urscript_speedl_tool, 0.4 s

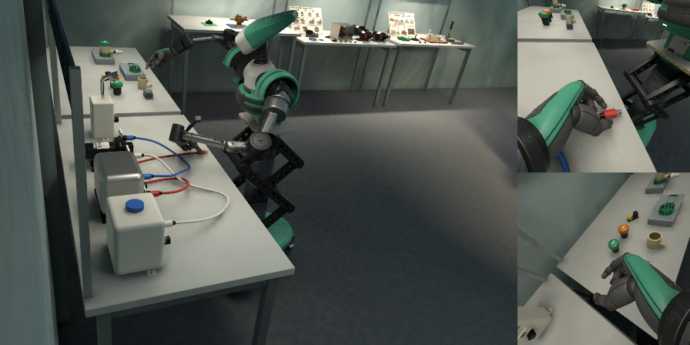R -459 695 2275, -44 62 -65, -67 26 70, 21, tips 15 22 125, 15 72 125, 6 44 74, -10 40 66, -22 39 59. L -145 894 1810, 60 75 29, 44 0 -90, 11, tips 15 -28 124, 16 -65 125, 6 -44 73, -10 -40 65, -22 -39 59. Base. Camera 918, 6 47 88, 99 -13 0

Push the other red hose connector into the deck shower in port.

speedl(in_tool([0.000, 0.000, 0.000, 0.00, 0.00, 0.00]), a=5) # right
rq_move(199) # right
set_thumb([0.000, 0.000, 0.000]) # right
set_index([0.000, 0.000, 0.000]) # right
set_middle([0.000, 0.000, 0.000]) # right
set_ring([0.000, 0.000, 0.000]) # right
set_little([0.000, 0.000, 0.000]) # right
speedl(in_tool([-0.015, 0.000, 0.026, -0.01, 0.00, 0.00]), a=5) # left
rq_move(215) # left
set_thumb([0.000, 0.000, 0.000]) # left
set_index([0.000, 0.000, 0.000]) # left
set_middle([0.000, 0.000, 0.000]) # left
set_ring([0.000, 0.000, 0.000]) # left
set_little([0.000, 0.000, 0.000]) # left
set_base([0.000, 0.000, 0.000])
